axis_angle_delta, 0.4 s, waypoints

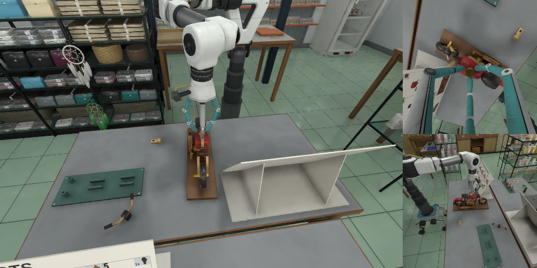R 707 -353 985, 0 0 -100, -99 10 0, 30, tips 0 -21 199, 18 10 199, -18 11 199. Base. Camera 1154 -423 1411, -71 11 -69, 15 99 0

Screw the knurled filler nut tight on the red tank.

position: 0.0 0.0 -0.3; rotation: 0.00 0.01 1.00 14.1; thumb: 0.0 0.1 0.0; index: 0.0 0.0 0.0; middle: 0.0 0.0 0.0
base: 0.0 0.0 0.0
